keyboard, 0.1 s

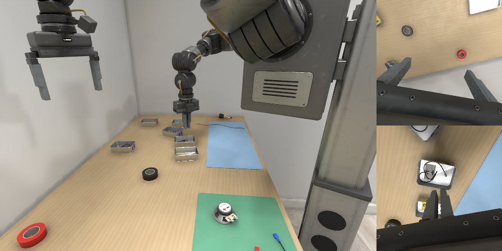R -16 328 843, 0 100 0, 89 0 45, 7. L -273 79 456, 0 100 0, -58 0 -82, 110. Base. Camera 433, -1 36 93, 100 3 0

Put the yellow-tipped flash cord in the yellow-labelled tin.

R> d10 f2 w14 q2 z12
